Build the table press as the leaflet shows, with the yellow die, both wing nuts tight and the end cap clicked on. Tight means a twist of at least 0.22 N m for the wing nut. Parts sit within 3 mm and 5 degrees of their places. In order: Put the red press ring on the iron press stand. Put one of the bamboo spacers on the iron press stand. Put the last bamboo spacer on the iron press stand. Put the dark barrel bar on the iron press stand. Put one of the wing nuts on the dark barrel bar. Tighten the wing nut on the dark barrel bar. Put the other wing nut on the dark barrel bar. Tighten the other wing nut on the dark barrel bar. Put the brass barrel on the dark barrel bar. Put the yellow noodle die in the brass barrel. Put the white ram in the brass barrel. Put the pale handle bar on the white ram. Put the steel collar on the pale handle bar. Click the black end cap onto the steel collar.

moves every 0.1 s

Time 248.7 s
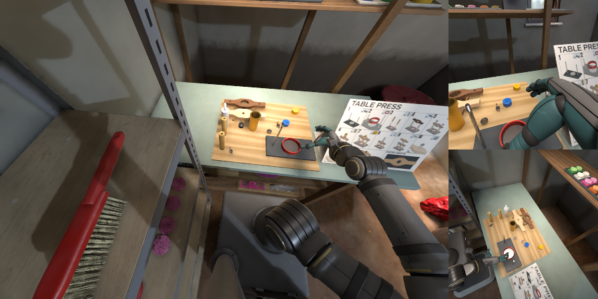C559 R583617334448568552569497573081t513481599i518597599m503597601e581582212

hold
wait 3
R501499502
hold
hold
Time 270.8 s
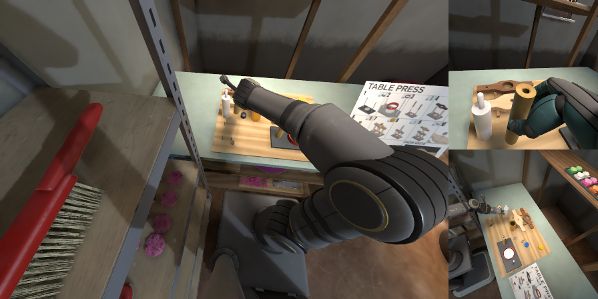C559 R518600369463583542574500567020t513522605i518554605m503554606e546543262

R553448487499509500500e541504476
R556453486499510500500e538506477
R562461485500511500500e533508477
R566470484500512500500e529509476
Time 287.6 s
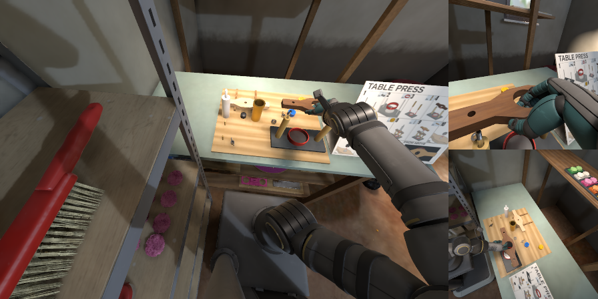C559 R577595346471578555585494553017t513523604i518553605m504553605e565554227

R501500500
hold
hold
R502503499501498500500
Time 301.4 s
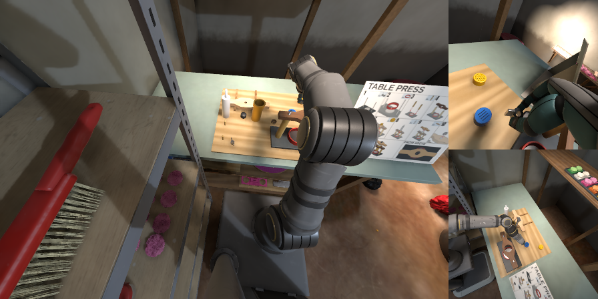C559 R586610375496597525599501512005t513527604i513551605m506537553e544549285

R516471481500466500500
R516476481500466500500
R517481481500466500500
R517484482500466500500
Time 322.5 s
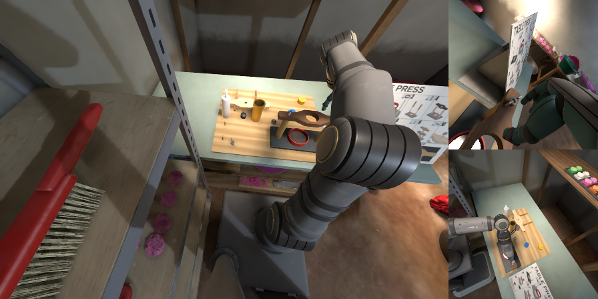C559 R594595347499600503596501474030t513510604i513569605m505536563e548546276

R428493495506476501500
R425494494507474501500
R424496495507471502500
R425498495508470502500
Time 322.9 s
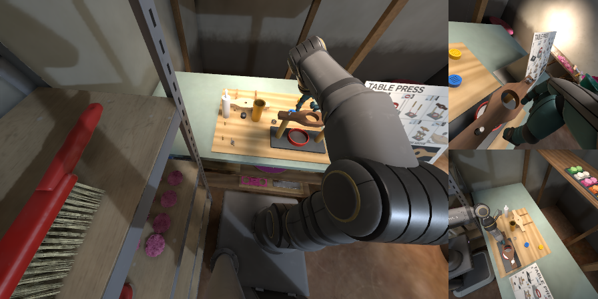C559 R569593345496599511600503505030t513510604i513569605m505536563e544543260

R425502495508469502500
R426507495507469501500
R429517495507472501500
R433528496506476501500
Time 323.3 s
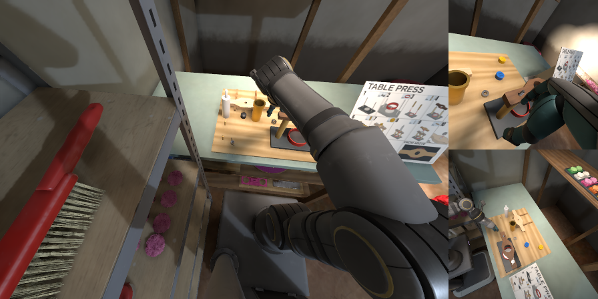C559 R544596344491598518592502539030t513510604i513569605m505536563e543543248

R440541496504482502500
R447551497503486502500
R453559497502490501500
R456562497502492501500
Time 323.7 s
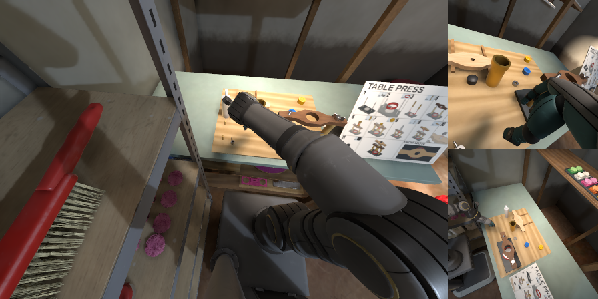C559 R526613343487597519585501553030t513510604i513569605m505536563e542543249

R459560497502493501500
R461557497501493501500
R469547498501495501500
R477534499501496501500
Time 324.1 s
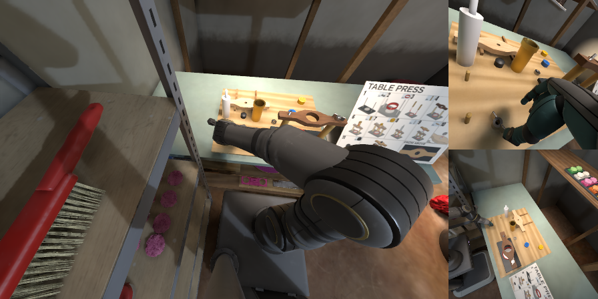C559 R513632342486597520581500559030t513510604i513569605m505536563e539543261

R487520499
R494510499
hold
hold
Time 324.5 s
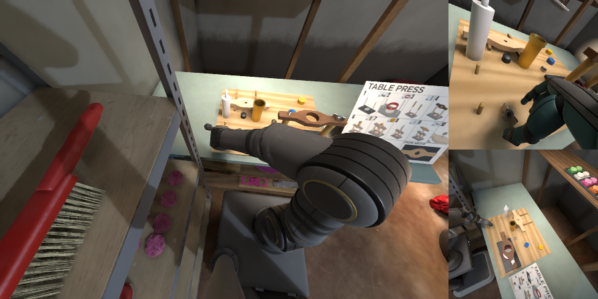C559 R511635342485597520580500560030t513510604i513569605m505536563e538544266

hold
R501499501
hold
R501501501t500503500i500496500
R501505503t500504500i500495500
R501510505i500495500
R502514507t500504500i500496500
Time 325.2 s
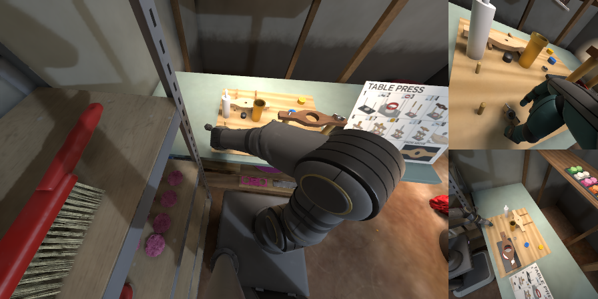C559 R511637343485597520580500560025t513513604i513564605m505536563e538544267

R502516508500501501500t500505499i501494499m500500499
R502515507t500499500i500499500m501500500
R502512506t500503500i500496500
R501508503t499500500i499502500
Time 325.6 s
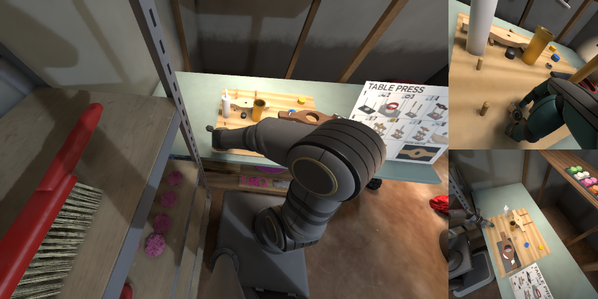C559 R511642345484597521580501559020t513516604i513561605m506536562e537545273

R501503502t500501500i500501500
Rm499500500
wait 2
Rt500503500i500497500
Rt500504500i500496500
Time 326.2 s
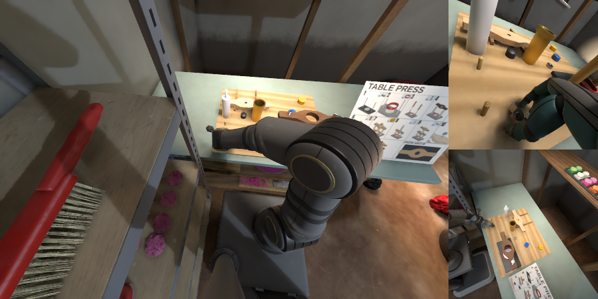C559 R511643345484597521580501559019t513517604i513561605m505536562e537545274

Rt500504500
Rt500504500i500496500
Rt500504500i500496500
Ri500496500
Rt500504500i500496500
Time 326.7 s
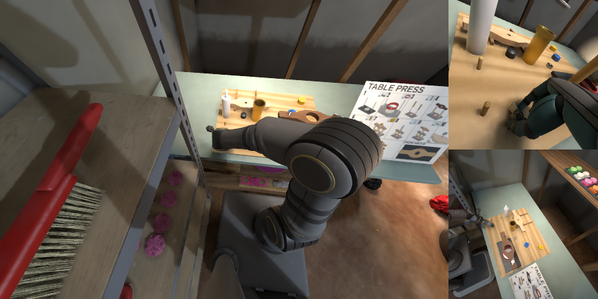C559 R511643345484597521580501560011t513522604i513556605m505536562e537545274

Rt500504500i500496500
Ri500496500
Rt500504500i500496500
Rt500499500
Rt500503499i500496499
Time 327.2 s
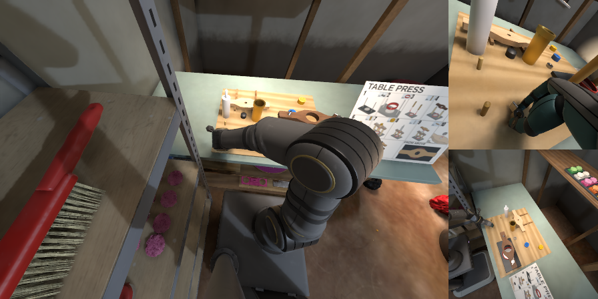C559 R511643345484597521580501560006t513525605i513552606m505536562e537545273

Rt500508497i501492497m500500498
Rt501513496i502489496m500500497
R501497500
R501490500m500500497
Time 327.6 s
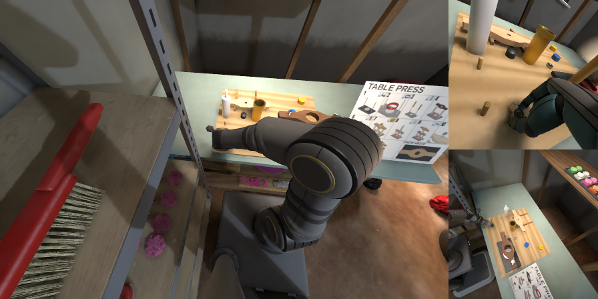C559 R511643345484597521580501560005t513526604i514551605m505536560e537545273

R504479501
R512466502500502500500m500500497
R521455504500504500500
R530445505500507500500
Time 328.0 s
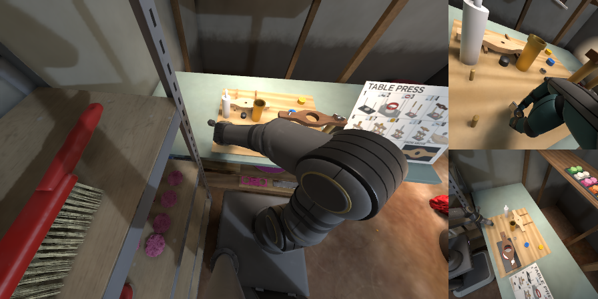C559 R514633346484597521581500558005t513527604i514551605m505537557e539543266

R538440506500509500500m500500497
R545440506500511500500
R552443507500512500500
R558450509500513500500m500501498
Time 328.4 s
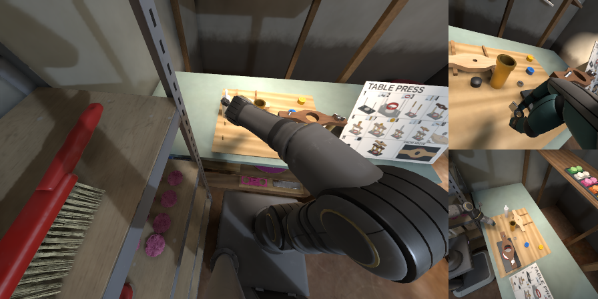C559 R528613348487596523588501548005t513527604i514551605m505537554e541543254

R564457510500514500500
R568463510500516500500
R567467510500516500500
R560472509500514500500
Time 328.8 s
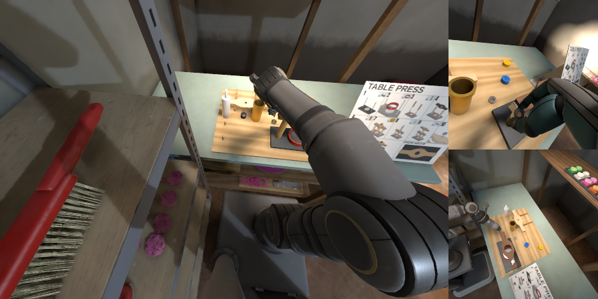C559 R550600351490596525595501532005t513527604i514551605m505538553e542543252

R549480507500511499500
R533491505500508499500
R520500503
R509503502
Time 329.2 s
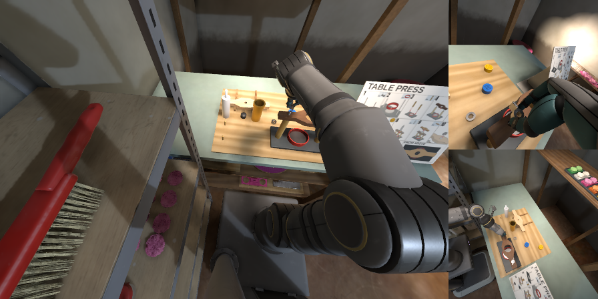C559 R563595353493597525597501522005t513527604i514551605m505538553e542543254

R504503501500501500500
hold
hold
hold
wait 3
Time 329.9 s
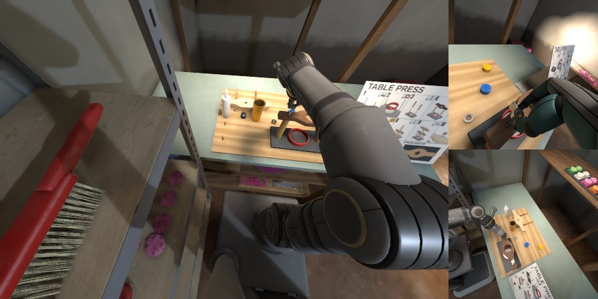C559 R564596353494596525598501521005t513527604i514551605m505538553e542543255

R501500501t503511497
hold
hold
hold
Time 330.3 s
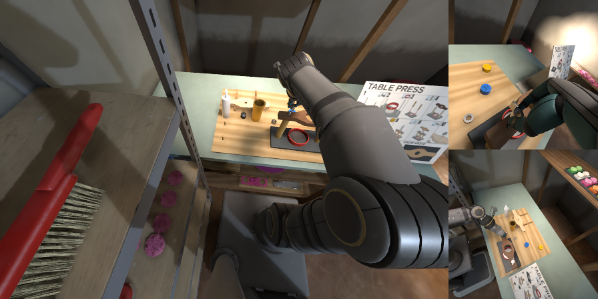C559 R564596353494596525598501521005t515527604i514551605m505538553e542543255

R500504499499500498500
R499507497499500497500
R499509498499500497500t500511497
R500509499
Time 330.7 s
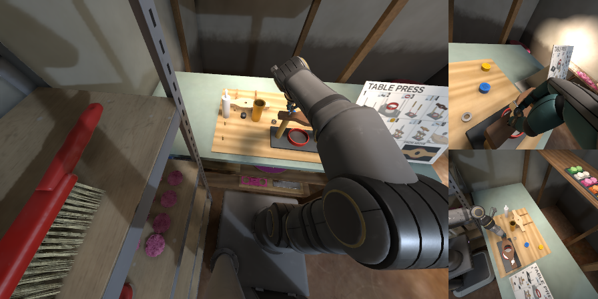C559 R564598352496597525598498521005t515527604i514551605m505538553e542543255

R501509500
R501509500
R501509500
R501509500
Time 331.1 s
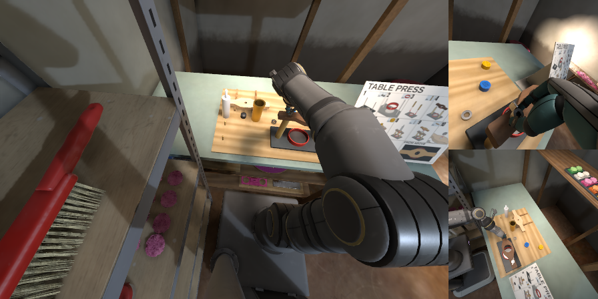C559 R564601352497597524598498521005t514527604i514551605m505538553e542543255

R500507500499503500500
R500505501500507500500
R500503501500517500500
R500503501500526500500
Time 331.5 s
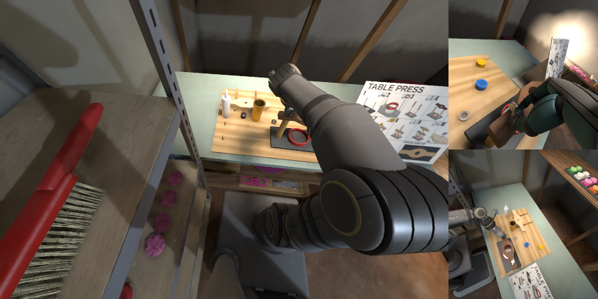C559 R564603352499597525599498510005t513527604i514551605m505538553e542543258

R499503501499534500500
R499503501499537500500
R499502501500533500500
R500502501500526500500
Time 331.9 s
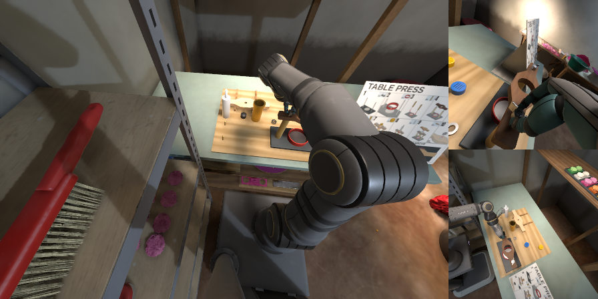C559 R564603352509597523596498472005t513527604i514551605m505538553e543544269

R500502501500517500500
hold
hold
hold
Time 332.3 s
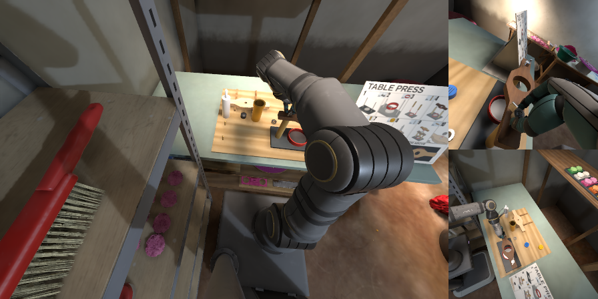C559 R564603352511597522592498461005t512527604i514551605m505538553e543545273

hold
Rt501506498i500495498
Rt500499500i500499500
Ri500501500
Rt500498500i500502500
Rt500498500i500502500
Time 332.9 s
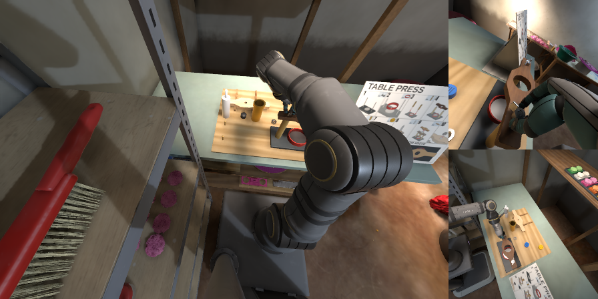C559 R564603352511597522592498461008t512525604i514553605m505538553e543545273

Rt500497500i500503500
Rt501492500i500508500m500499503
Rt500487500i499514500m500499506
R501500500t500483500i499518500m500498506
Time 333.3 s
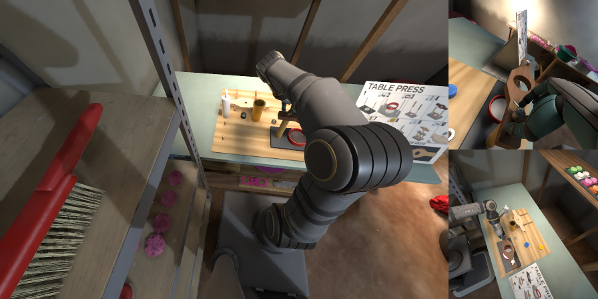C559 R563603352511597522592498461022t512515604i513563605m505536557e543545273

Rt500485500i499515500m500500505
Rm500500504
Rm500501503
hold
hold
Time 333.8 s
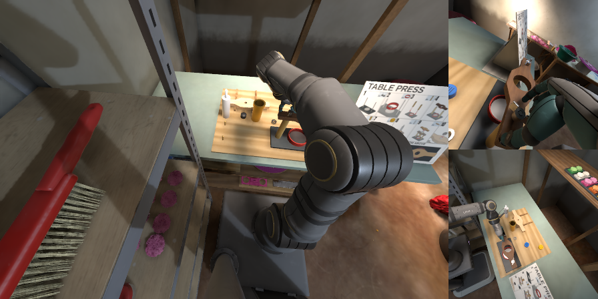C559 R564603352511597522592498461041t512503604i513575605m505537562e543545273

hold
R500498500
R500497500499492500500
R501497500498479498500
R502498500498467496500
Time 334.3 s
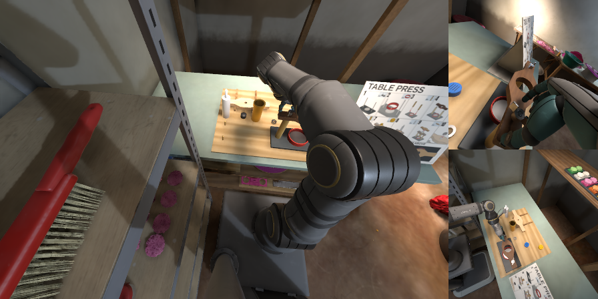C559 R564603352509597522597497474041t512503604i513575605m505537562e543544271

R502498500498460496500
R501499500498457495500
R501499500497457495500
R502499500497457495500
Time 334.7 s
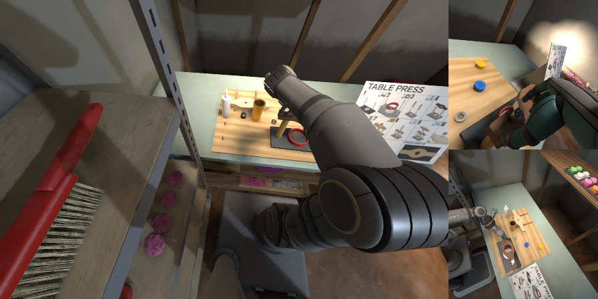C559 R564602352504597522597491523041t512503604i513575605m505537562e542543258

R502499501497457496500
R502500501498457496500
R501499501498456496500
R501499501498456495500
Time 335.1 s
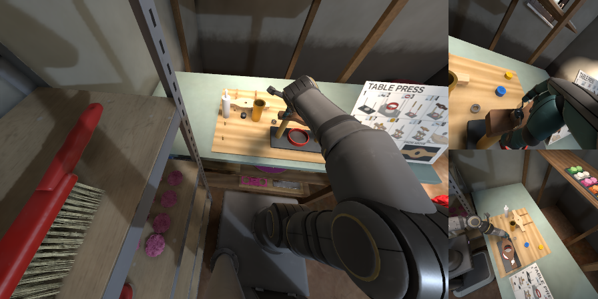C559 R564602352497598519573489567041t512503604i513575605m505537562e543543248

R501499502498456495500
R501499502498457495500e527503490
R502499502498457495500
R501500502498457495500
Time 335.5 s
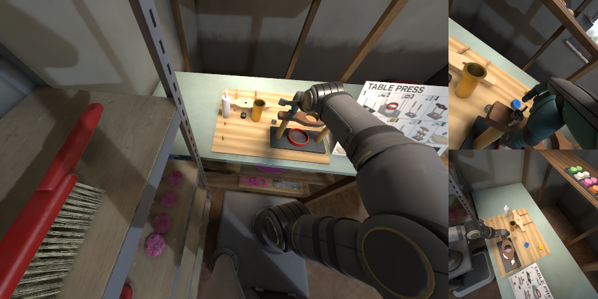C559 R563602352494599515531488594041t512503604i513575605m505537562e550545244

R502500502498456495500
R501500501497456495500
R501501501497456495500e544511513
R501501501497456495500
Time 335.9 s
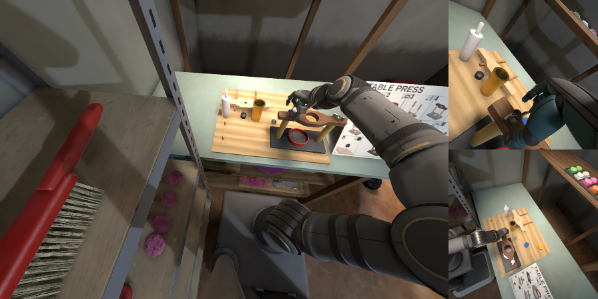C559 R563602353494599508481490598041t512503604i513575605m505537562e564547246

R501501502498456495500
R500501502498456495500
R499501501497456495500
R498501501497457495500
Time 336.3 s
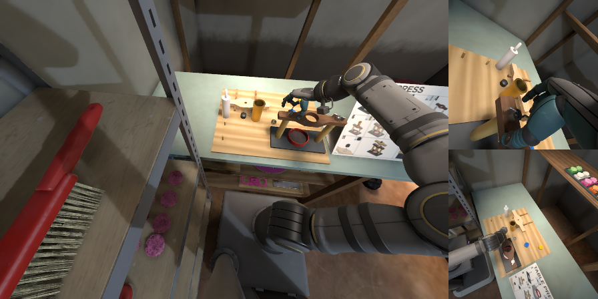C559 R563602353496600503435495576041t512503604i513575605m505537562e577552254

R495500501497457495500
R491500500498464496500
R488499500
R486499499499490499500
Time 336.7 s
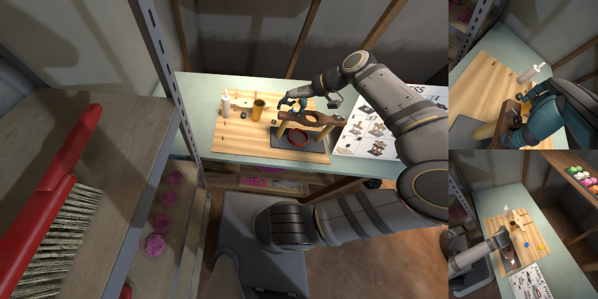C559 R560602352500600500412500547041t512503604i513575605m505537562e584558264

R485498499
R484498499
R481499500
R479500505
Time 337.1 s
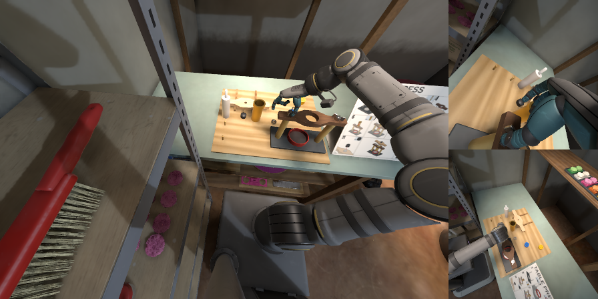C559 R555601352500600500411500546041t512503604i513575605m505537562e583557265

R479500514
R486500522
R496500527t500504501
R508500525
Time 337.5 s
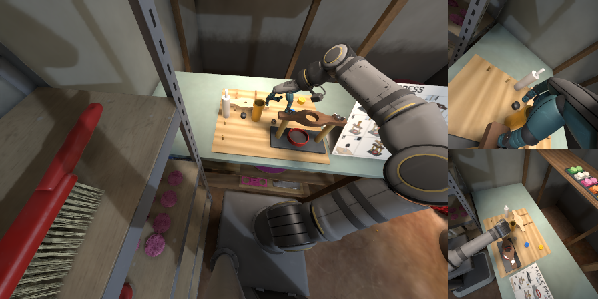C559 R551601359500600499411500546043t516501604i513575605m505537562e582557271

R519501519t497505500
R526501508t496503500
R527501496t495501500
R522500486
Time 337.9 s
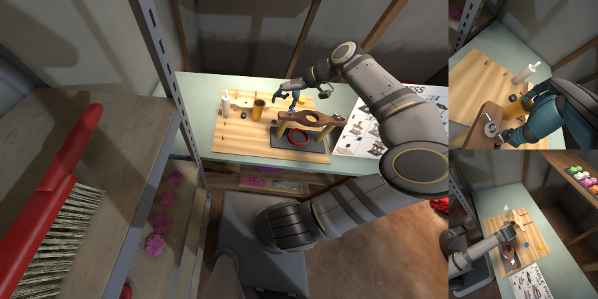C559 R558602361500600500411500546036t512507605i513575605m505537562e584560274

R514500477t497497499
R503500475t499496499
R491500475t501495499
R481500482t502495500
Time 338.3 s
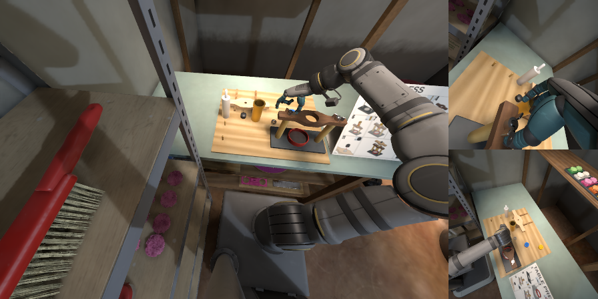C559 R559602353500600500411500546039t509504604i513575605m505537562e584558266

R475500492t503496500
R474500504t505498500
R477500514
R486500522t506503501
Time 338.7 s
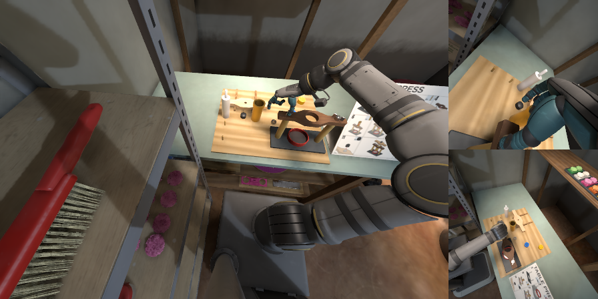C559 R551602354500600500411500546045t513499604i513575605m505537562e582556266

R496500527t503504501
R508500526t501505501
R519501520t498506501
R525501509t496505500
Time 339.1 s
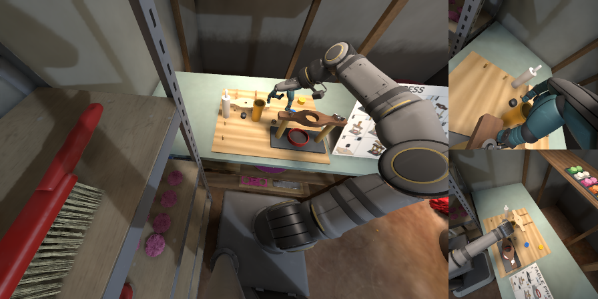C559 R554602362500600500411500546039t518504605i513575605m505537562e583558274

R528501498
R523501487t494500499
R515500478t495497499
R503500474t496495499
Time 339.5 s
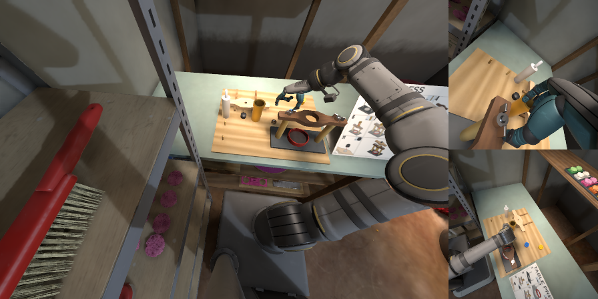C559 R561602357500600500411500546036t511507604i513575605m505537562e585559271

R492500475t498494500
R482500481t500495500
R476500491t502496500
R474500502t504498500
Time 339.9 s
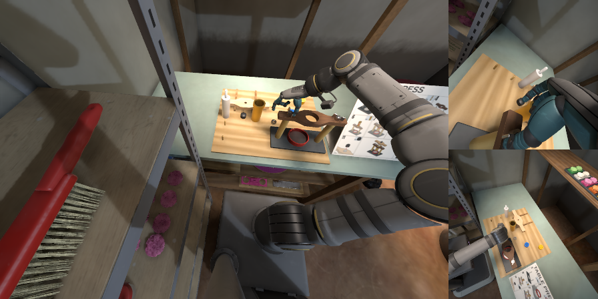C559 R555602352500600500411500546043t508500604i513575605m505537562e583557264

R477500513t506500501
R485500522t506502501
R495500527t504504501
R507500526t502507501
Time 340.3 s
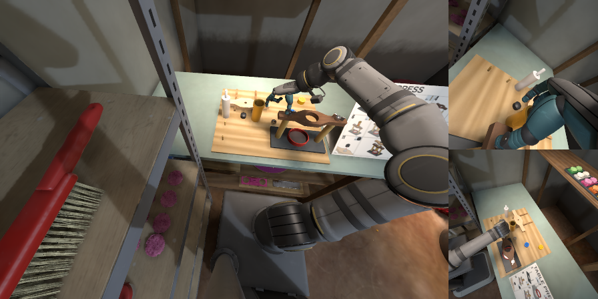C559 R551602358500600499411500546045t518498604i513575605m505537562e582557270

R518501521t498508501
R525501512t496506500
R528501500t495503500
R524501489t494500499e503499487
